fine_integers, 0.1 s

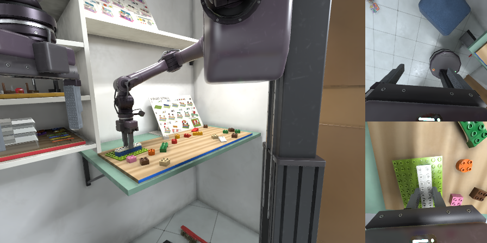R 513 -188 57, 0 1 -100, -89 45 0, 31. L 346 352 259, 0 0 -100, 0 -100 0, 110. Base. Camera 100 560 308, 19 -97 -17, -98 -19 -4
51296,-18835,5707,-16400,26748,87,3087,34578,35190,25875,31392,-1,-16,11000,0,0,0

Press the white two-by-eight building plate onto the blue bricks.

51315,-18900,5640,-16296,26837,95,4091,34872,35138,25863,31397,-1,-40,11000,8,5,5
